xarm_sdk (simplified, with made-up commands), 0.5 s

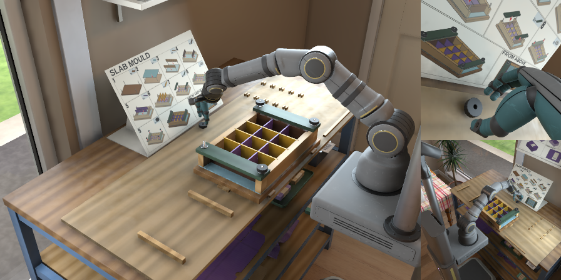R 654 52 56, -1 -1 -100, 80 -59 0, 40, tips 12 13 104, 20 65 105, 6 66 105. Base. Camera -196 1109 879, 51 -65 -56, -79 -61 -1
arm.set_servo_cartesian([653.9, 51.5, 55.6, -179.9, 0.5, 53.6])
arm.set_gripper_position(427)
arm.move_thumb(12.3, 12.5, 104.5)
arm.move_index(20.4, 65.2, 105.4)
arm.move_middle(5.6, 66.1, 105.2)
base.move(0.0, 0.0, 0.0)

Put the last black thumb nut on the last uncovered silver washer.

arm.set_servo_cartesian([659.8, 49.8, 53.3, -179.9, 0.1, 54.0])
arm.set_gripper_position(430)
arm.move_thumb(11.7, 11.9, 104.6)
arm.move_index(20.9, 65.1, 104.9)
arm.move_middle(5.7, 66.1, 105.2)
